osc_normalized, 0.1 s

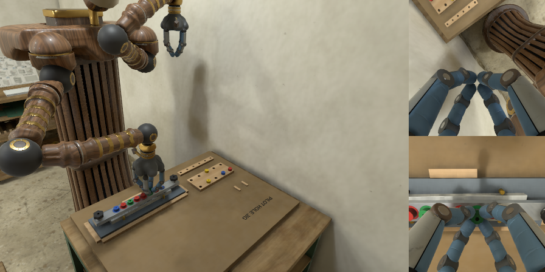R 469 -139 109, -5 2 -100, 84 55 -3, 16, tips 0 -18 180, 19 0 179, 0 18 179, -17 0 178. L 289 252 622, 0 0 -100, 0 -100 0, 10, tips 0 14 179, 14 0 178, 0 -15 179, -14 0 178. Base. Camera 1169 -782 867, -49 74 -46, 82 57 4

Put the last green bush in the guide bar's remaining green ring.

[0.002, 0.000, -0.021, 0.000, 0.000, 0.000, 0.99, 0.000, 0.000, 0.000, 0.000, 0.000, 0.000, 0.000, 0.000, 0.000, 0.000, 0.000, 0.000, 0.000, 0.000, 0.000, 0.000, 0.000, 0.000, 0.90, 0.000, 0.000, 0.000, 0.000, 0.000, 0.000, 0.000, 0.000, 0.000, 0.000, 0.000, 0.000, 0.000, 0.000, 0.000]
